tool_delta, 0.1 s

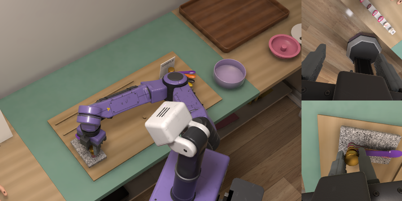R -145 1579 961, 0 100 0, -83 0 56, 26. L -396 1329 542, 0 100 0, 37 0 93, 94. Base. Camera 1655, 3 80 60, 100 -4 0

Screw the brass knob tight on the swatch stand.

R500500502500500571474 L500500500 B500500500
